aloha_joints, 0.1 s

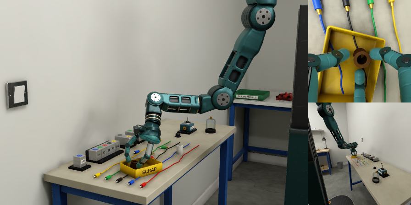R joints -28 18 77 43 -85 64, 461 304 39, 33 27 -90, 70 -71 4, 38, tips 0 -27 152, 24 14 152, -24 14 152. Torso joints 824. Base. Camera -99 1541 519, 36 -91 -18, -93 -37 0
[-0.495, 0.315, 1.336, 0.750, -1.488, 1.110, 0.26, 0.000, -0.027, 0.152, 0.024, 0.014, 0.152, -0.024, 0.014, 0.152, 0.824, 0.000, 0.000, 0.000]

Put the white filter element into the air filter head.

[-0.495, 0.314, 1.336, 0.750, -1.488, 1.110, 0.26, 0.000, -0.028, 0.153, 0.024, 0.014, 0.152, -0.024, 0.014, 0.153, 0.824, 0.000, 0.000, 0.000]
